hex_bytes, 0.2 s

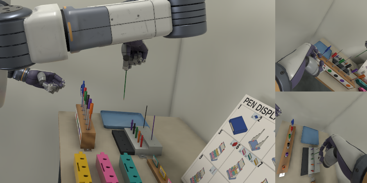R -7 216 1163, -1 100 -1, 25 1 97, 0, tips 17 39 106, 19 52 108, 7 44 67, -10 41 60, -21 41 54. L -254 344 1323, 77 34 -54, -57 0 -82, 3, tips 17 -34 106, 18 -60 108, 7 -44 74, -10 -40 66, -21 -39 60. Camera 1245, 3 23 97, 99 -13 0

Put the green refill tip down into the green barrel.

A308A87D07F081578EFFF800800800800800800800800800800800800800800800800800800800800800F64800800800800800800800800800800800800800800800
